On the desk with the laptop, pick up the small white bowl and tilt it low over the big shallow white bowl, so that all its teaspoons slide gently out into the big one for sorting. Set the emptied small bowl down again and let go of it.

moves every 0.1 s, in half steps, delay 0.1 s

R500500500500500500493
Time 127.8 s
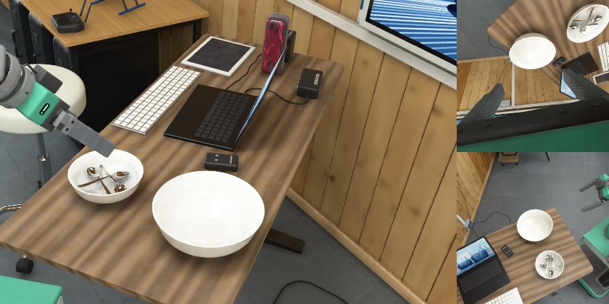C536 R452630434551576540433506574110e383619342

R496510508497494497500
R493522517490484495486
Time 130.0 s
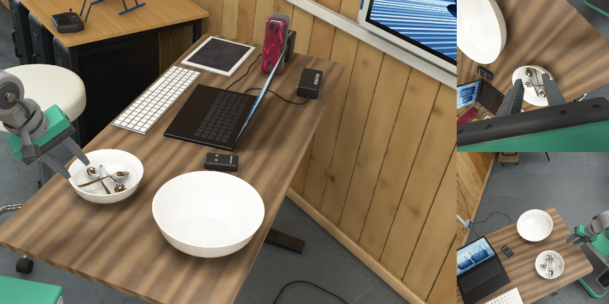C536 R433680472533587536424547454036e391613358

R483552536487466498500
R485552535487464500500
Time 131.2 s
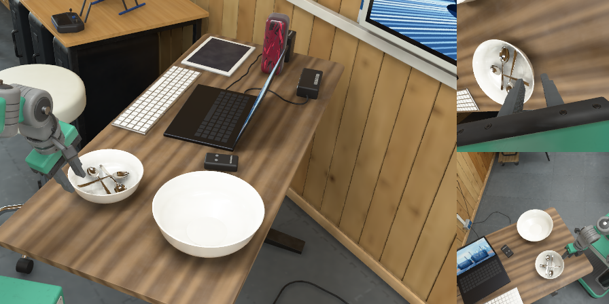C536 R428701485517593532457536417032e392609378

R510542518501500502500
R512554521
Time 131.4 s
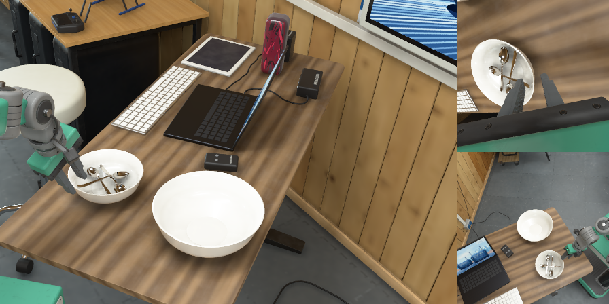C536 R429704486517593532457536417032e392609380

R512556521
R509548518
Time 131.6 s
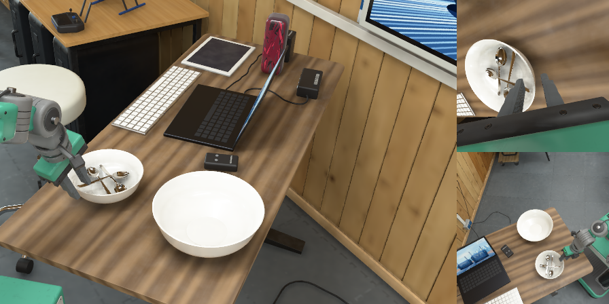C536 R430710489516594532457535417032e394609384

R507534513
R502516506
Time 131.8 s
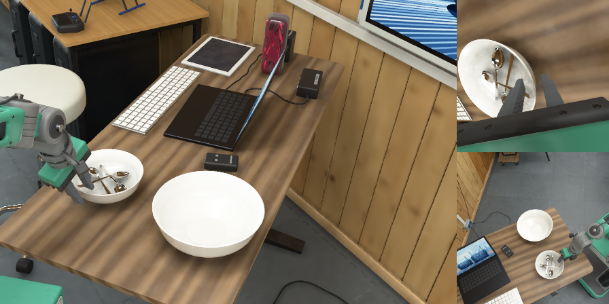C536 R431715491516594531457535417032e395609389

R501504502
hold
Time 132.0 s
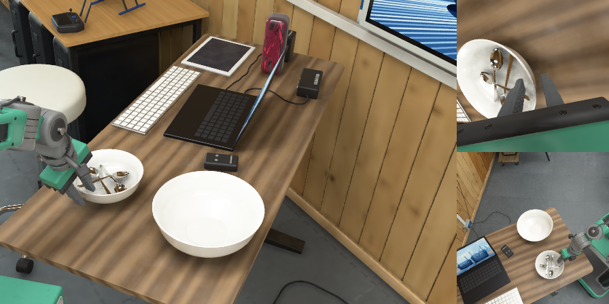C536 R431716491516593532457536417032e395610390

R500500500500500500468
hold
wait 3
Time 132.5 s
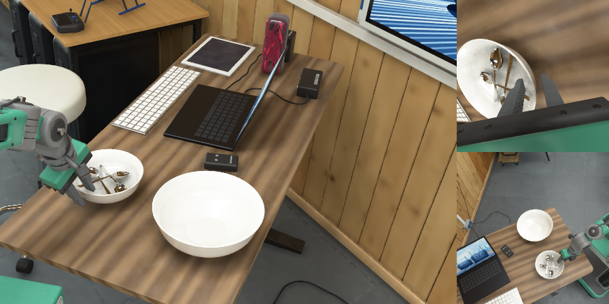C536 R431716491516593532457536417032e395610390

hold
hold
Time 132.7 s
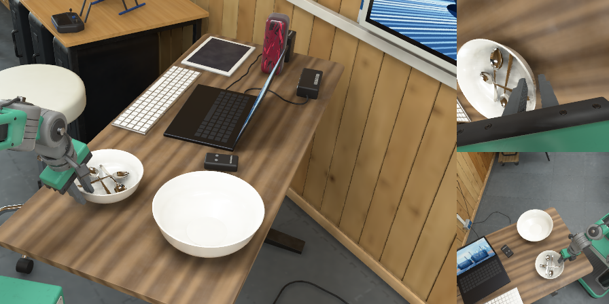C536 R431716491516593532457536417018e395610390

hold
hold
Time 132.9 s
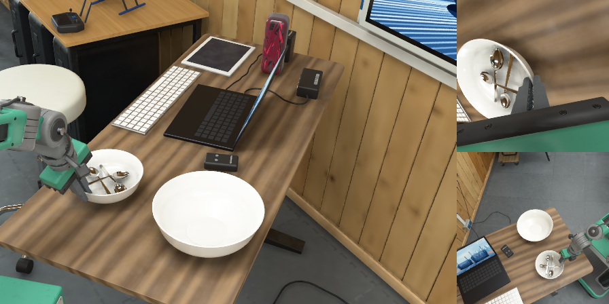C536 R431716491516593532457536417004e395610390

hold
hold
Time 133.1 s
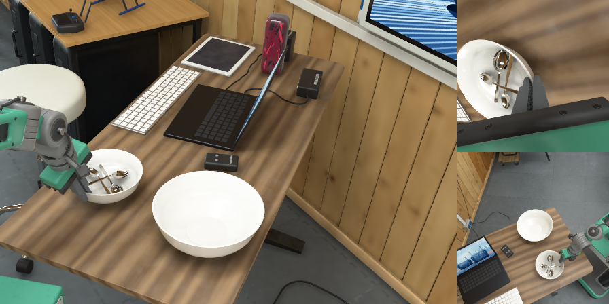C536 R431716491516594532457535417004e395610391

hold
R501480497
R505456496
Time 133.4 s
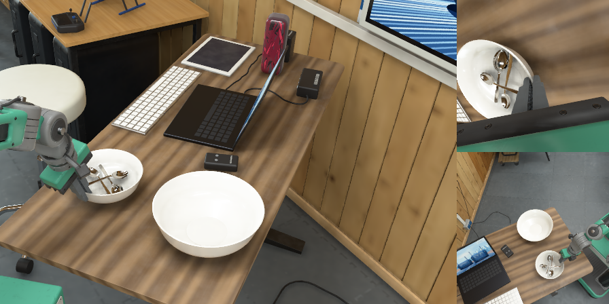C536 R431716491516594531457535417004e395610391

R515432495501498497500
R527420486501498496500
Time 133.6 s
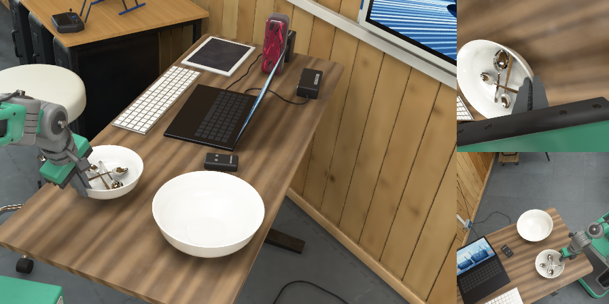C536 R432710490515594531457534417004e395609389

R545416476495496491500
R562420465492492488500
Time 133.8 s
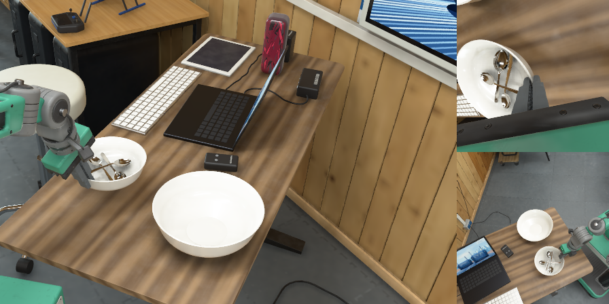C536 R435702488516594530458534416004e394608386

R576432458489490487500
R585442453488490485500
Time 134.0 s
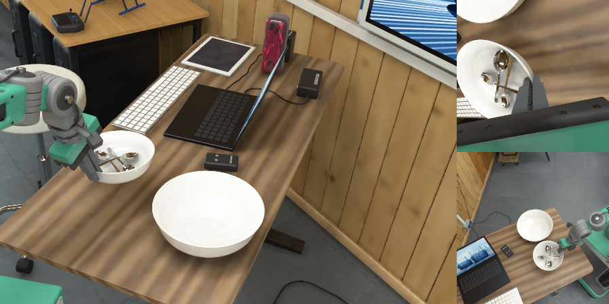C536 R442694484519594527463532413004e393607384

R589454452488490483500
R593462450488490483500
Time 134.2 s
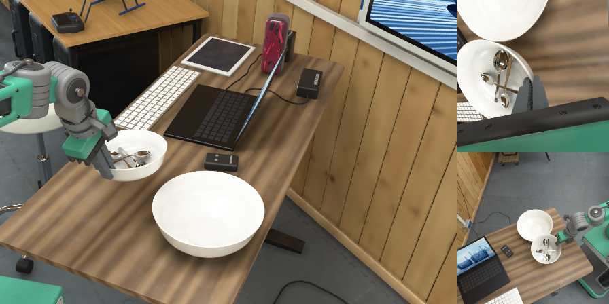C536 R451689479522595523468529410004e392607383

R596468447488490483500
R598476447488490483500
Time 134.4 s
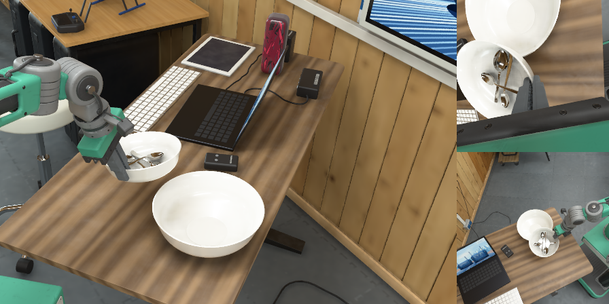C536 R461685474526595519473526407004e392606384

R598480447488490483500
R600486446486490484500
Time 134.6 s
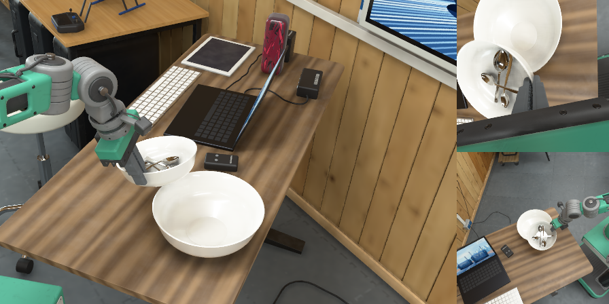C536 R471683468530594516479523405004e393606386

R600490446486490484500
R598494448488490483500
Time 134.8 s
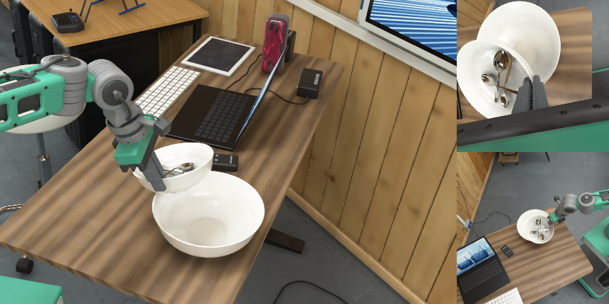C536 R481682463534593512483518403004e394606388

R600496448488490483500
R598498447488490483500
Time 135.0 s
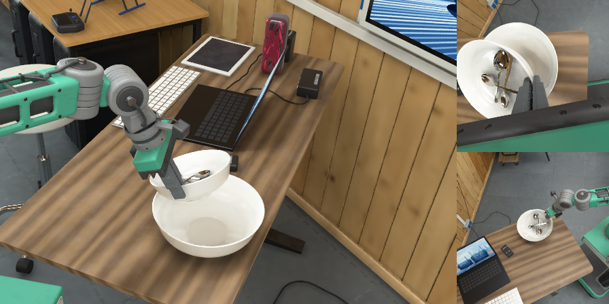C536 R491682457538592508488514402004e397605390

R595502450488490485500
R586504455488490485500
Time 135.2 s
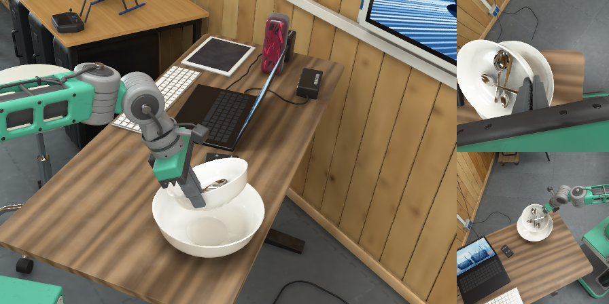C536 R502683452542590505492509401004e400606393

R573504461491490486500
R555502470493492487500
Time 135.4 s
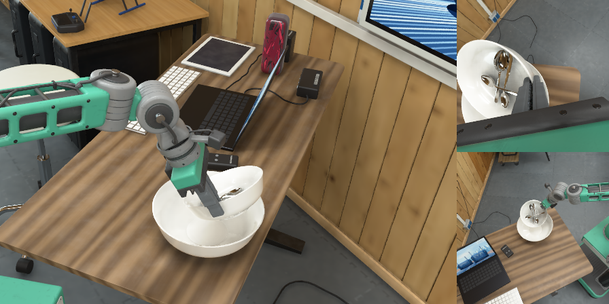C536 R510684447546589503497505400004e403606395

R530500483
R511498494499500496500
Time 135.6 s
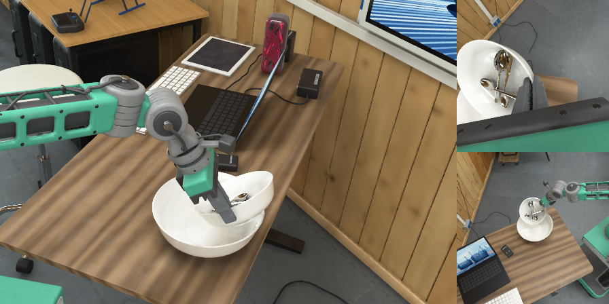C536 R515684444549587502499503400004e405606396

hold
hold
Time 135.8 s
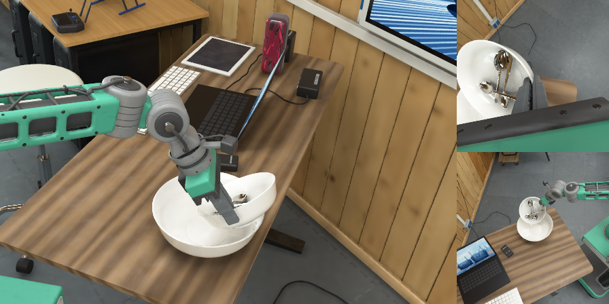C536 R516684444549587501499502400004e405607396

R501502504495494491500
R503506509488488483500
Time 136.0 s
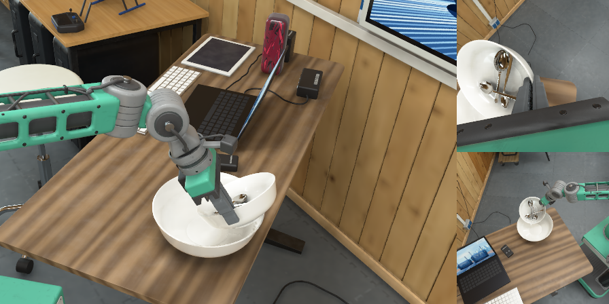C536 R516684444550587501500501400004e405607396

R501508515482482479500
R500506517479480478500
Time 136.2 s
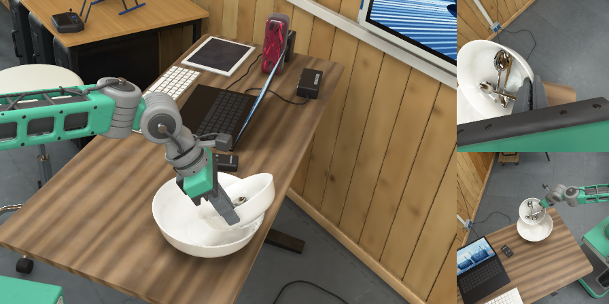C536 R516685445556583498505495400004e405607397

R498504520478480478500
R497502520477480476500
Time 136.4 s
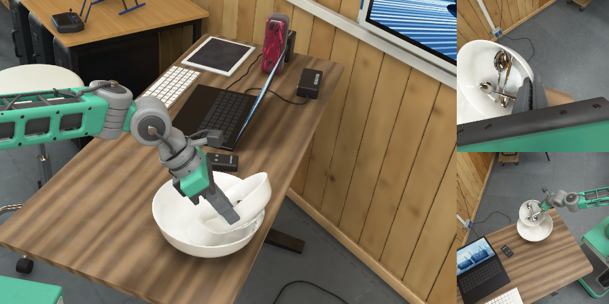C536 R516686447562578496511485402004e405607398

R496498518479482478500
R495492517480482479500
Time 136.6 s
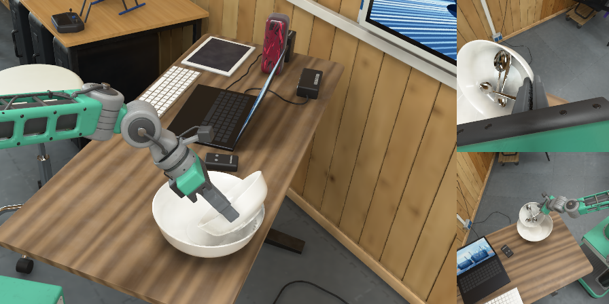C536 R516687449569572493517475405004e404608399

R497488516481484481500
R497486516483484481500
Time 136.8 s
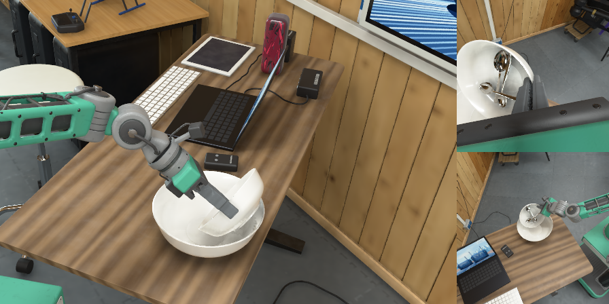C536 R516686451575566492521466408004e404608400

R497482516485486482500
R496482514483486483500
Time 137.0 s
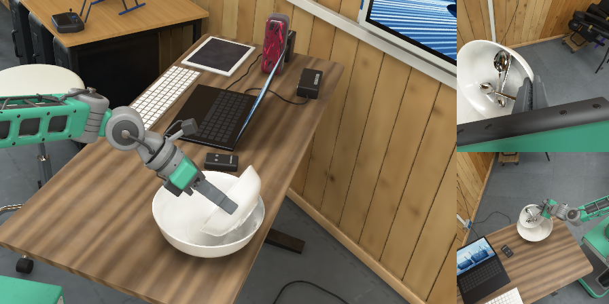C536 R515684453579560493523459412004e404608401

R498482513484486484500
R498482511486486484500
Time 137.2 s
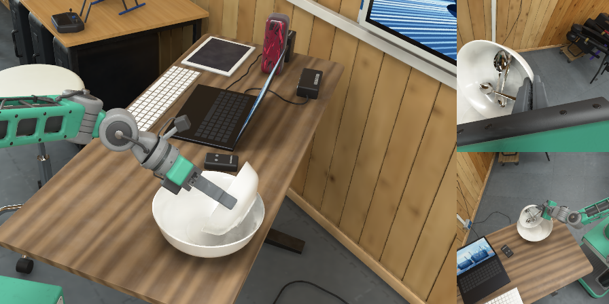C536 R515682454583555493525451416004e403608401

R496482512486488484500
R495484515486488484500
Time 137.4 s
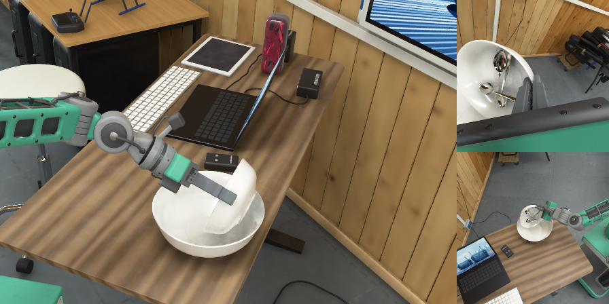C536 R515681455587550494526445420004e403609402

R495484515486488484500
R494484513486488484500
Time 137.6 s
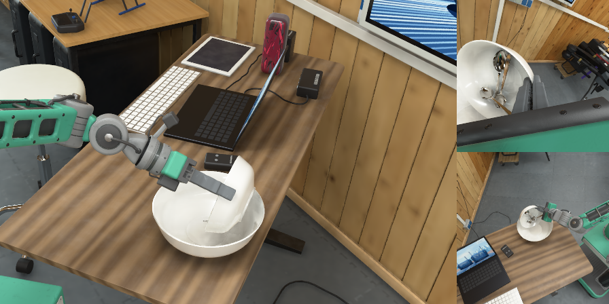C536 R515679457589544495526439425004e403609402

R494486513486486486500
R496488514486488486500
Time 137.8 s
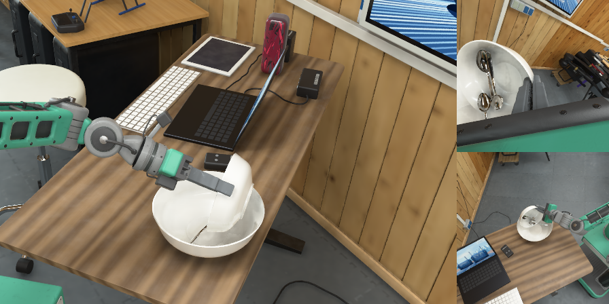C536 R514678458592539497526434430004e402609403

R496488512486488484500
R495490515486488484500
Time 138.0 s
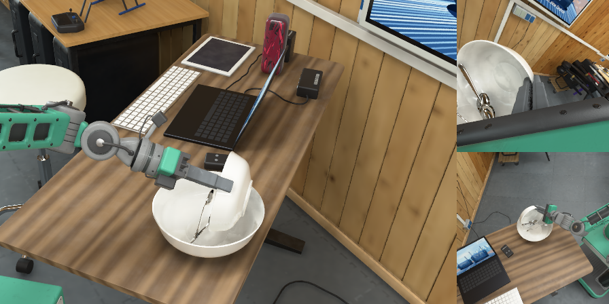C536 R514676460594534499525429435004e402609403

R496490512486488484500
R498490511486488486500
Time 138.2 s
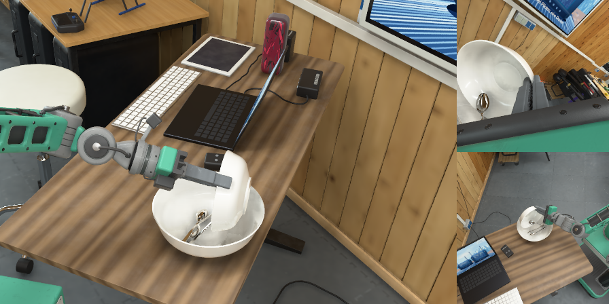C536 R513675461596529502524424440004e402610404

R500492513485488486500
R502492512485488486500
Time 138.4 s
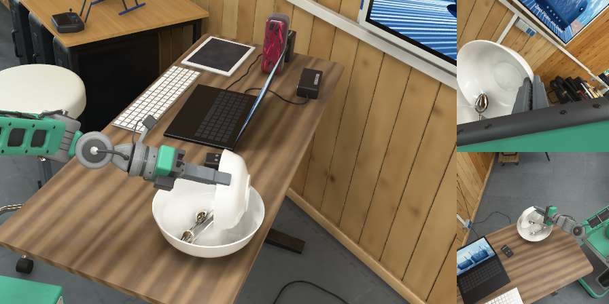C536 R513675463597524504523419446004e402610405

R507490513486488484500
R510484511486488486500
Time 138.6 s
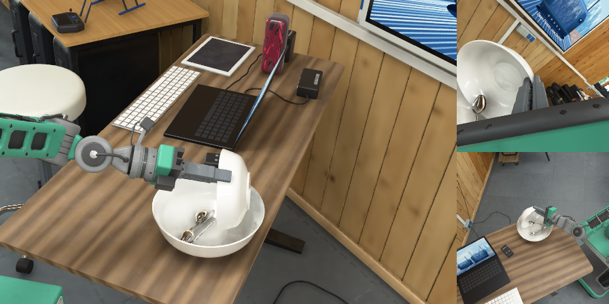C536 R513674464598520507521415452004e403611405

R518476509490490489500
R525468506495494491500
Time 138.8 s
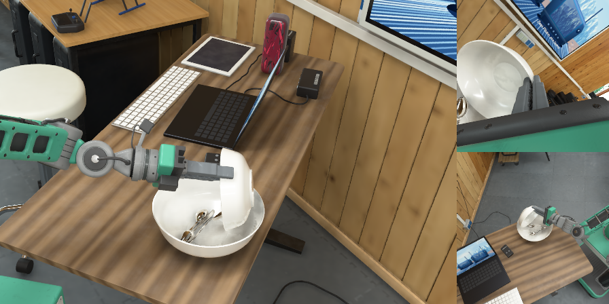C536 R515672465598516511519412457004e403611406

R529464503496496495500
R526462501
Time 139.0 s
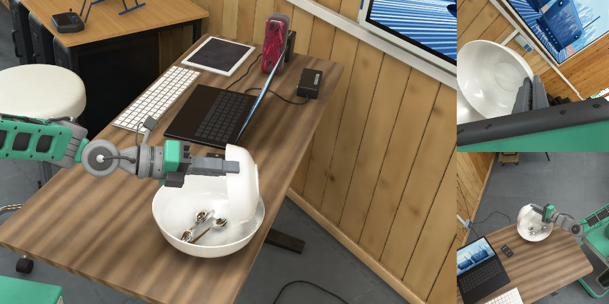C536 R518669466598513512517410459004e404611405

R529462498501500497500
R532470499
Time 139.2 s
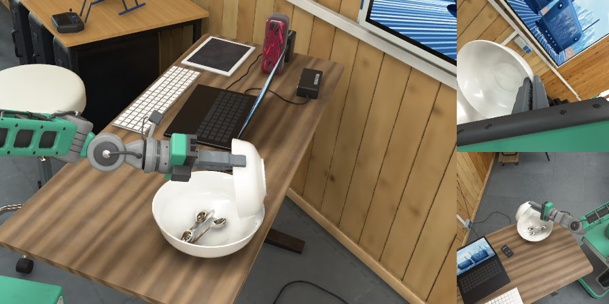C536 R521665466598513513517410460004e404610404

R532476499
R527480497
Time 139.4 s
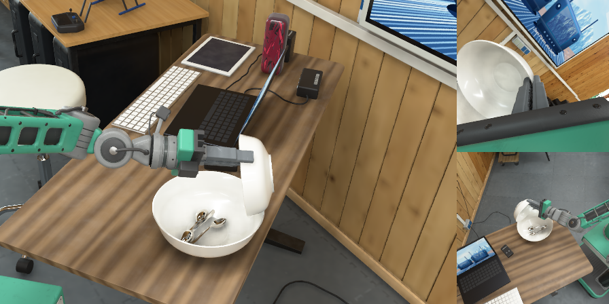C536 R525662466598513512517410460004e404609404

R514490497
R504496501
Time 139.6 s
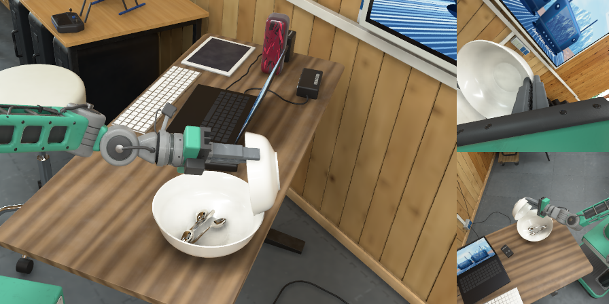C536 R527660466598513512517410460004e405609404

hold
hold
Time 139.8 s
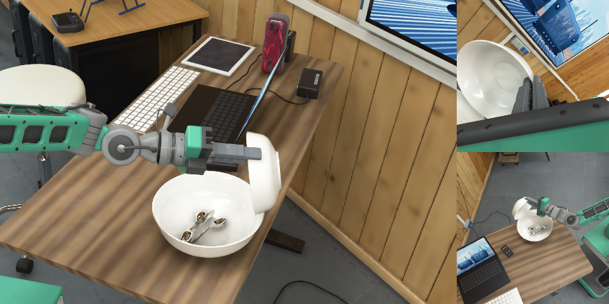C536 R527660466598513513517410460004e405609404

R499490496508506506500
R497484492515512514500
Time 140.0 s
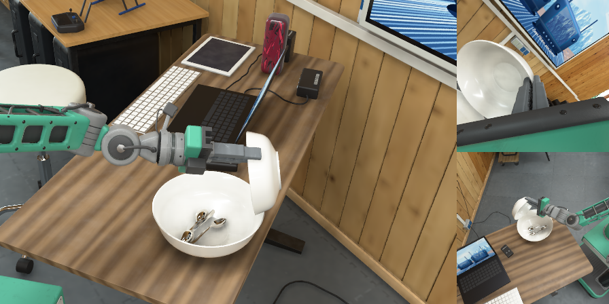C536 R527660466598513512517410459004e405609404

R488482491521516518500
R478488493524518521500
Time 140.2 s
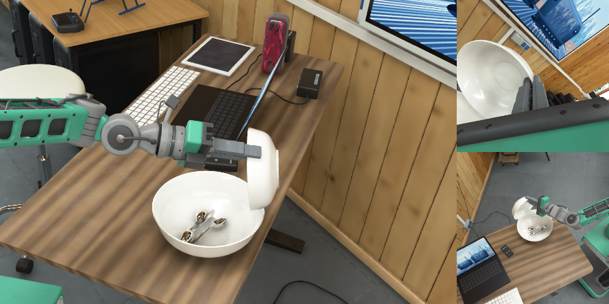C536 R527659465598519508521414452004e405609403

R470492498527520522500
R464498500527520522500
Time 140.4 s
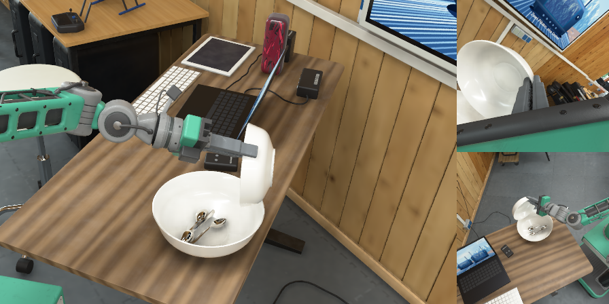C536 R524658464596527503524421443004e404608403

R460504501526520520500
R455508503524520521500
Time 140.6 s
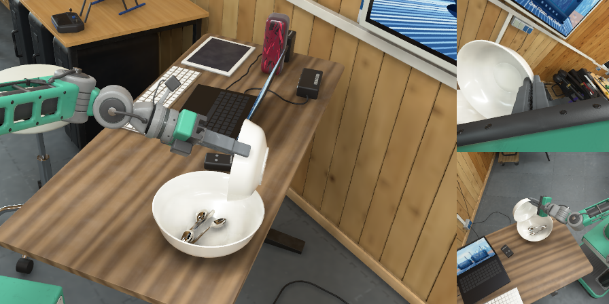C536 R520658464594535499526429434004e403607402

R450512507525520523500
R446514508527520522500
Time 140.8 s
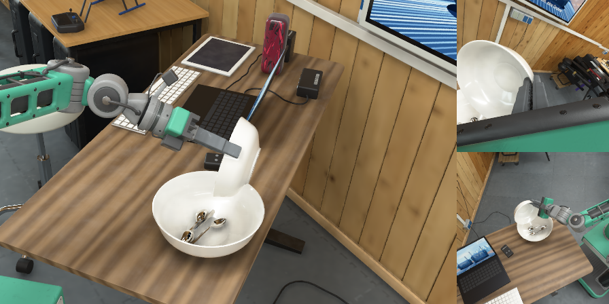C536 R515659465590543496526437427004e402607403

R444518509527520522500
R440520510525520523500
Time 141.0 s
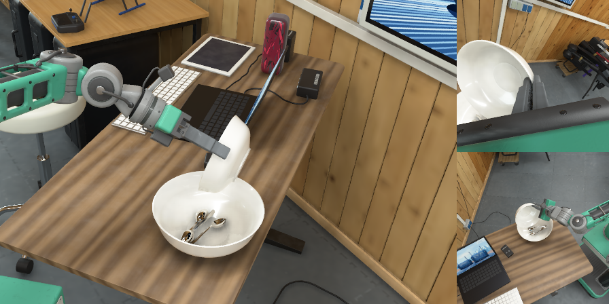C536 R509661466586551494526447419004e401607403

R436522512525520523500
R436524512525522523500
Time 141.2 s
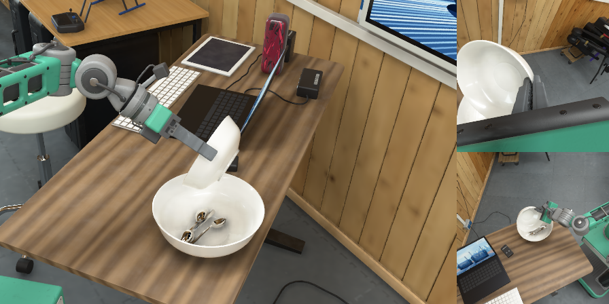C536 R502663467581559493524457413004e401606403

R433526515528520524500
R432528518528520524500
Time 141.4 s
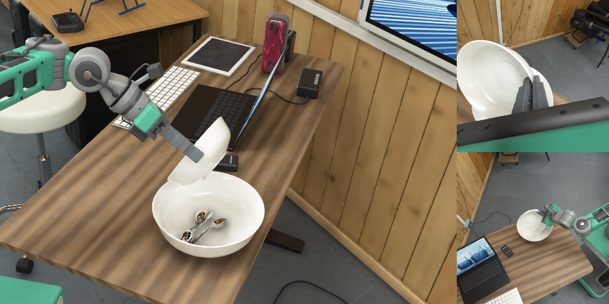C536 R495666468575566493520467408004e400606403

R429530516525520523500
R428532519525520523500
